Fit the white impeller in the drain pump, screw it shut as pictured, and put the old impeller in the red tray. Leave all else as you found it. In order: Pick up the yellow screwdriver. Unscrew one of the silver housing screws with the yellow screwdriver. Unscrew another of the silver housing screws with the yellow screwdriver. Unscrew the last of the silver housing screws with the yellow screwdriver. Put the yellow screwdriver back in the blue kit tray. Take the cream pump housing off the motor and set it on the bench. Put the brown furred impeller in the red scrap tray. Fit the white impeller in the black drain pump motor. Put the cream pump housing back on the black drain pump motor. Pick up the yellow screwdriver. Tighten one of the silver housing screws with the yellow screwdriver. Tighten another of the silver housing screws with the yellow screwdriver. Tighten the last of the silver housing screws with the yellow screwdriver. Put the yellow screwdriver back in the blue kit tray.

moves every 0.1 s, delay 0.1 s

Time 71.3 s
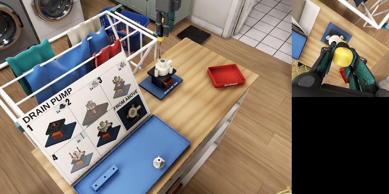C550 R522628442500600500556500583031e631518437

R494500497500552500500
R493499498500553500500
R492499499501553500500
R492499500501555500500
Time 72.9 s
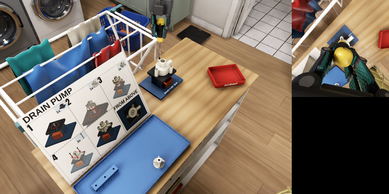C550 R518629441500600500599500484031e618507427

R508504499500448500500
R508504500499446500500
R507504502499447499500
R507504504499448499500e518525517
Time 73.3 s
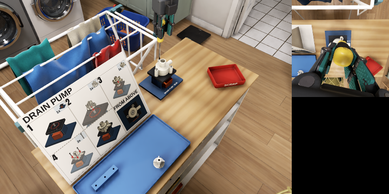C550 R521629441499600501581500558031e626514433

R506504505499448499500
R506504506499448499500
R504504506499449499500
R503504507500450499500
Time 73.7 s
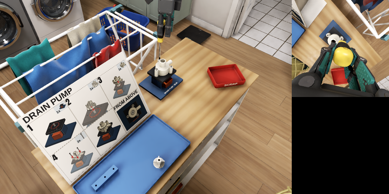C550 R523629443499600500516500599031e633522439

R501504507500451498500
R500504507501451498500
R498504506501450498500
R497504506501450499500
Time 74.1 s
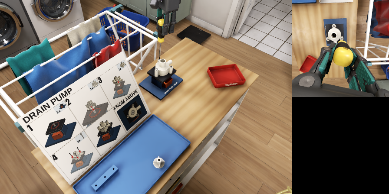C550 R523629446499600499444500583031e636528442

R496504505501450499500
R496504505501450499500
R495504504501450499500
R494504502502451499500
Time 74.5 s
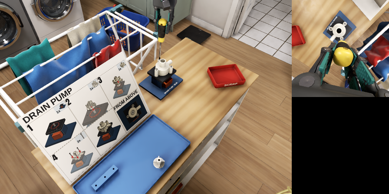C550 R521629448500600498402500522031e635533443

R494504501502450500500
R493504500501449500500
R493504498501448500500
R494503497502448500500
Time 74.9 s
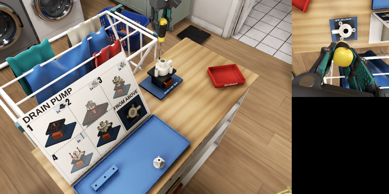C550 R518629448500600499415500448031e633537443

R495501496501448500500
R497498497501461500500
R499494498501483500500
R501493501501510500500
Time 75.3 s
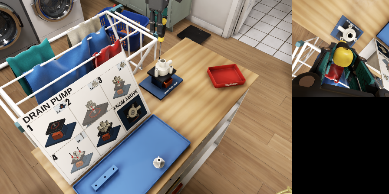C550 R516629447500600499462499408031e632540444

R503496503501535500500
R505499503500548500500
R506500503500551500500
R507499502500551500500
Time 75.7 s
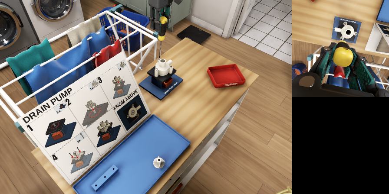C550 R518628448500600500420500440031e633537443

R507499500500551500500
R507499498500550500500
R507499497500549500500
R506499496500549500500
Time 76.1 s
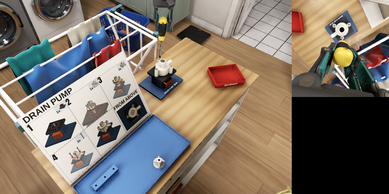C550 R521628448500600500401500513031e635533443

R506500495500550500500
R505499494500550500500
R503499493500549500500
R501499493500550501500
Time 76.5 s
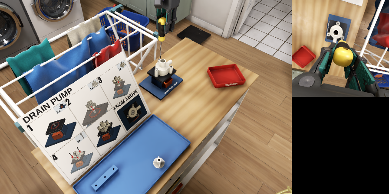C550 R523628446500600499438501578031e636529442

R501500492500550500500
R500499492500549500500e489475488
R498498492500549500500e486471485
R497498492500550500500
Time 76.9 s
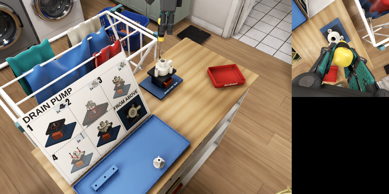C550 R523628443500600499509501600031e633521439

R496499493500551500500
R495500495500552500500
R493499496500552500500
R493499497501552500500
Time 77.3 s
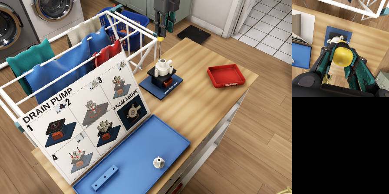C550 R521628441500600499577501564031e628513433

R493499498501553500500
R492499499500555500500e479482481
R492499501500556500500
R493499502501549500500
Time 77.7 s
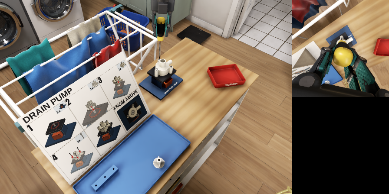C550 R518628441500600500599500486031e619506427

R497499501501528500500
hold
R500499500
R500499500500500500500
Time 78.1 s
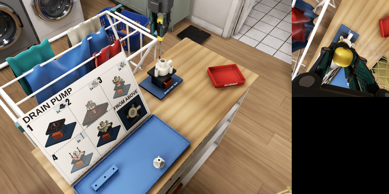C550 R517628441500600500588500452031e614502422

R499501500
R500506499
R501508499500498500500
R501505499500492500500
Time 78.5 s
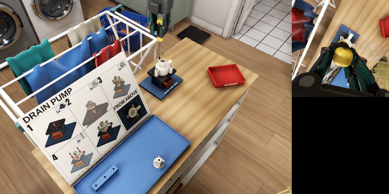C550 R517629441500600500588500453031e614502422

R502504499500483500500
R504504499499471500500
R506504499499460500500
R508504499499452500500
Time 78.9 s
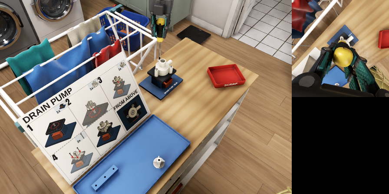C550 R518629440500600501599500484031e616505424

R508504500499447500500
R508504501499446500500
R508504503499446499500e517519516
R507504504499447499500e517522516
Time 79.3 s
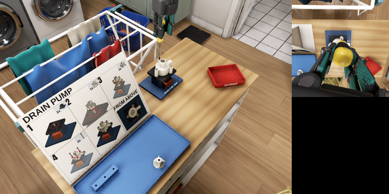C550 R521629441499600501580500559031e625511432

R506504505499447499500e517526517
R505504506499448499500
R504504507499450499500
R502504507500450499500
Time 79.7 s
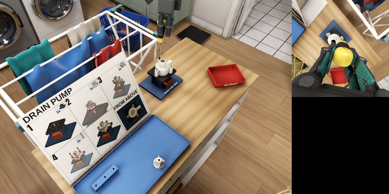C550 R523629443499600500514500599031e632520438

R501504507500450499500
R500504507501450498500
R499504507501451499500
R497504507501450499500
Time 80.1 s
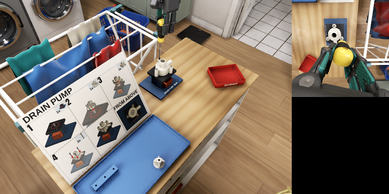C550 R523629446499600500442500582031e635526441

R496504506501450499500
R495504505502451499500
R494504503502451499500
R494504502502450500500
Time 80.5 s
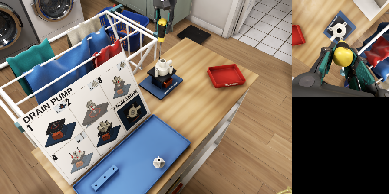C550 R521629448500600499402500520031e635532442

R494504501501450500500
R494505500501449500500
R493504498501448500500
R494502497501448500500
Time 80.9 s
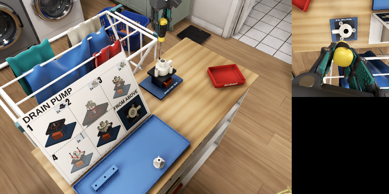C550 R518629448500600499416500447031e633536443

R495500496501450500500
R497497497501468500500
R499494500501490501500
R502493502501518501500
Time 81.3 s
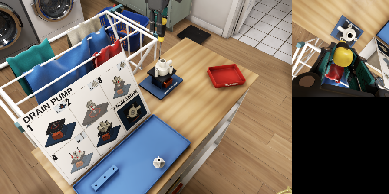C550 R516629447501600499458500409031e632538443

R505496503501540500500
R506499503500549500500
R506500502500550500500
R507500501500550500500
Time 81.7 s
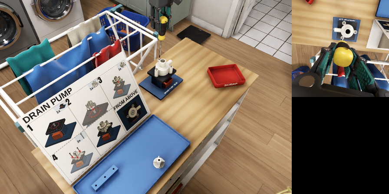C550 R518627448500600500415500448031e633536443

R507499499500550500500
R507499498500550500500
R506499497500549500500
R505499496500549500500
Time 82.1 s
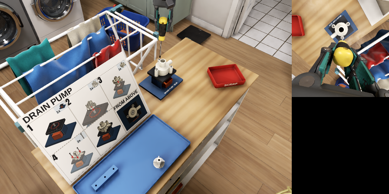C550 R521628448500600500402500522031e635532442

R505499494500550500500
R504499493500550501500
R503499494500548501500
R502499493500546500500
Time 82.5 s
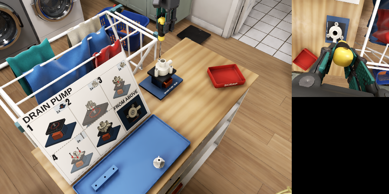C550 R523628446500600500444500583031e635527441

R501499493500545500500
R499500493500546500500e497494497
R498499493500548500500
R497499493500549500500
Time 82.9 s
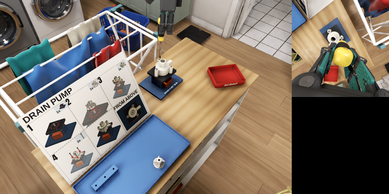C550 R523628443500600500512500599031e634523439

R495499493500551501500
R494500494500552501500
R494499495500552500500
R494499497500552500500
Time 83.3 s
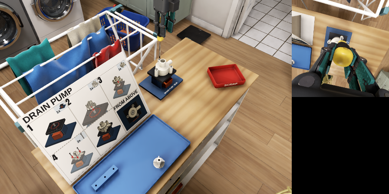C550 R521628441500600500579500562031e630517436

R493499498500553500500
R492499500500554500500
R492499501500554500500
R493499502501550500500e482483484
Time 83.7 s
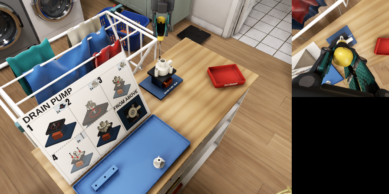C550 R518628441500600499599500484031e623511431

R496499502501531500500e488488488
R499499500500511500500
hold
hold
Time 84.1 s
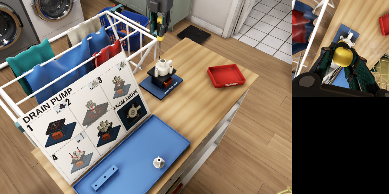C550 R517628441500600500586500448031e618507426

hold
hold
R500504499
R500508500501499500500
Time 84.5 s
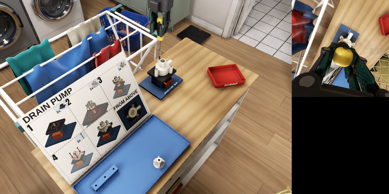C550 R517628441500600500586500448031e618507427

R501507500501493500500
R502504499500485500500
R504504499500473500500
R505504498500462500500
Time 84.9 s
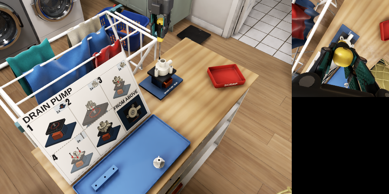C550 R517629441500600501593500464031e618508427

R506504499499453500500
R507504500499447500500
R508504501499446500500
R508504502499446500500e519524517
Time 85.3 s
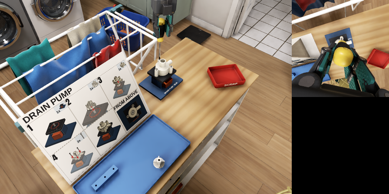C550 R520629440500600501594500535031e625513433

R507504503499447499500e517523515
R506504505499448499500e514520512
R505504506499449499500
R504504506500450499500
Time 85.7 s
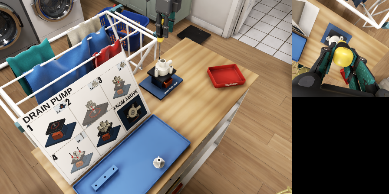C550 R523629442499600500541500591031e632522438

R503504507500449499500
R501504507500449498500
R500504507500449498500
R499504507501449499500
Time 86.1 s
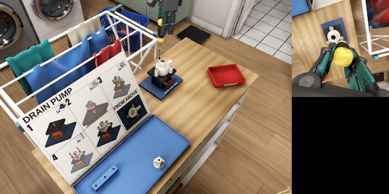C550 R523629445499600499466500594031e636528442

R498504506501449499500
R496504506501450499500
R495504505501450499500
R494504504501449499500
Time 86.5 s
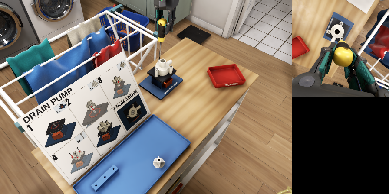C550 R522629448499600499410500544031e636533443

R494504502502449499500
R494504501502449500500
R494504500501449500500
R493504499501449499500
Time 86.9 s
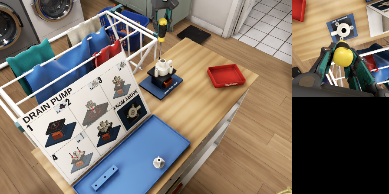C550 R519629448500600499405499468031e634537444

R494503498501449500500
R495501496501448500500
R496499496501457500500
R498495498501478500500
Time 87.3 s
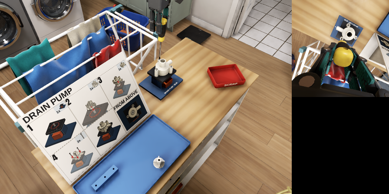C550 R516629447500600499454500411031e633540444

R500493501501504500500
R503494503501530500500
R505498503500546500500
R506500503500551500500
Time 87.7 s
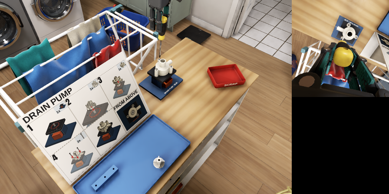C550 R517627448500600500437500423031e633539444

R506500503500551500500
R507499501500550500500
R507499499500550500500
R507499497500550500500
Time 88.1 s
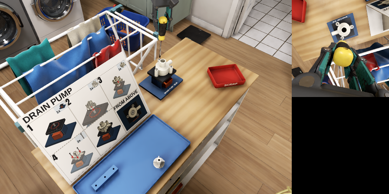C550 R520628449500600500401500490031e634535443

R506498496500550500500
R506499495500549500500
R505500495500549500500e503494499
R504499494500550500500
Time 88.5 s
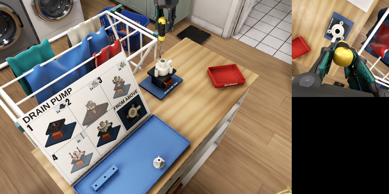C550 R522627447500600499421500561031e636531442

R503500493500550500500
R501499492500549500500
R499499492500549500500
R498499492500550500500e491480491
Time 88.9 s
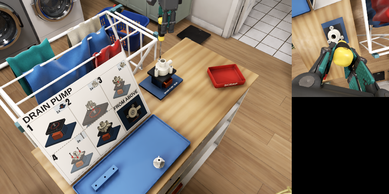C550 R523628444500600499485501599031e636527441

R497499492500550500500e485471485
R496499493501551500500e484473485
R495499494501551500500e486481488
R494499495500552500500e486483488
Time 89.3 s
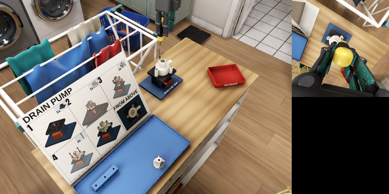C550 R522628441500600500559500581031e630517436

R494500497500552500500
R493499499500553500500
R492499499500554500500
R492498500501555501500
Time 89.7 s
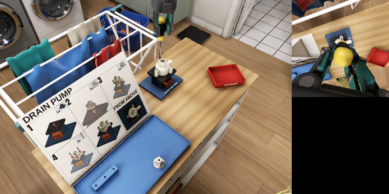C550 R519628441500600499599500512031e624510431

R493499501501552500500
R496499501500532500500
R498499501500511500500
hold
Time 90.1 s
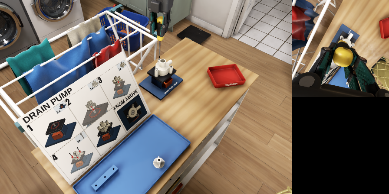C550 R517628441500600500589500453031e617505425

hold
R501500499
R501501499
R501505499
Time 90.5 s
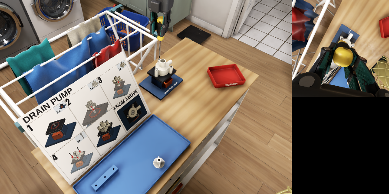C550 R517628441500600500588500453031e617505425

R501508499500499500500
R501506499500494500500
R502504499500486500500
R503504499500473500500
